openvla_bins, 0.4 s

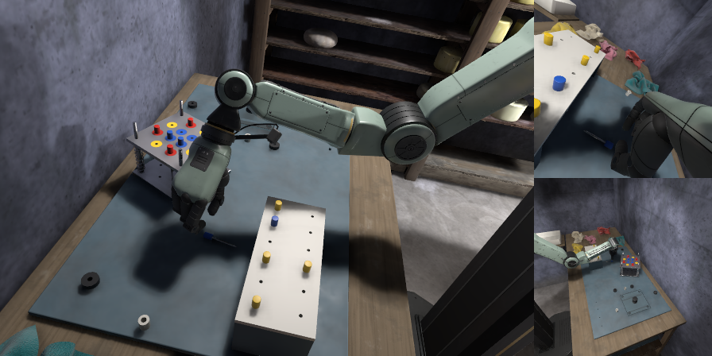R -124 85 715, -12 75 66, -43 56 -71, 10, tips 22 36 129, 23 78 131, 8 52 90, -13 48 80. Base. Camera 1493, 12 -75 -66

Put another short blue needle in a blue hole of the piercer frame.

127 132 131 128 125 126 25 127 127 128 128 129 128 128 128 128 128 128 128 128 128 128
